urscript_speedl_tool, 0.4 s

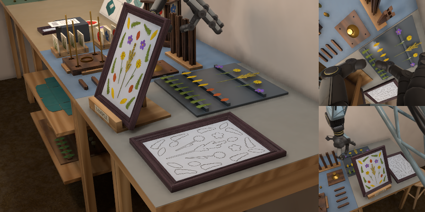R 37 399 1335, 0 100 -1, 98 0 -20, 22, tips 0 -26 158, 30 125 157, 0 19 160, -30 125 157. Camera 560, -2 44 90, 100 4 0

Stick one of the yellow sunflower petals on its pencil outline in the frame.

speedl(in_tool([-0.019, 0.039, 0.053, 0.00, 0.00, 0.93]), a=5)
rq_move(229)
set_thumb([0.000, 0.002, -0.001])
set_index([0.000, -0.003, 0.003])
set_middle([0.000, -0.006, -0.003])
set_ring([0.000, -0.003, 0.003])
